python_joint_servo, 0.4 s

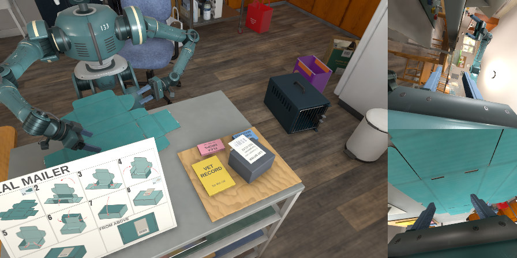R joints 92 28 -96 53 -49 78 -80, 592 -123 63, -10 60 -80, -98 -17 -1, 84. L joints -3 69 -33 124 163 -29 -27, 338 124 9, 31 -95 -5, 1 -5 100, 50. Torso joints 257. Base. Camera 1296 -28 757, -63 29 -72, 41 91 0
right.servo_j([1.610, 0.486, -1.674, 0.930, -0.857, 1.369, -1.390])
right.gripper.move(0.084)
left.servo_j([-0.053, 1.201, -0.581, 2.164, 2.846, -0.504, -0.468])
left.gripper.move(0.050)
torso.move(0.257)
base.move(0.000, 0.000, 0.000)

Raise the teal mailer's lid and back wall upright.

right.servo_j([1.598, 0.477, -1.671, 0.901, -0.847, 1.352, -1.369])
left.servo_j([-0.110, 1.138, -0.541, 2.137, 2.843, -0.535, -0.500])
